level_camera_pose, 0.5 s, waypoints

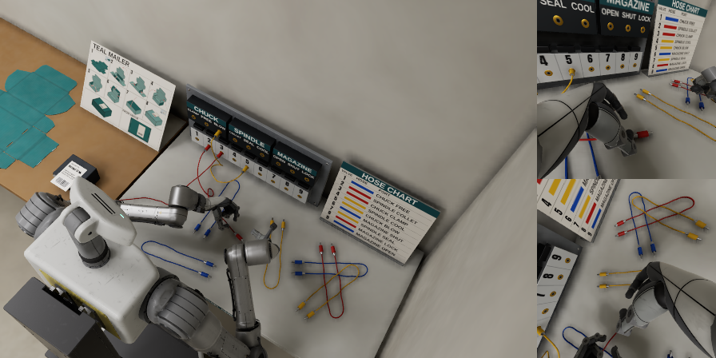R 98 1586 782, -34 55 77, 68 71 -21, 11, tips 16 31 122, 18 70 123, 7 47 80, -11 43 71. L -5 1659 864, 47 77 -44, -67 -1 -74, 12, tips 16 -31 122, 18 -71 123, 7 -47 80, -11 -43 71. Base. Camera 1715, 7 84 54, 100 -8 0
R525896446466555577568571479011t500500500i500500500m500500500r500500500 L499915466547577456433499426012t500500500i500500500m500500500r500500500 B500500500

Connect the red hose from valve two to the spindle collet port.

R524896446466555577568571479011r500500499 L506928459545576454429500430011
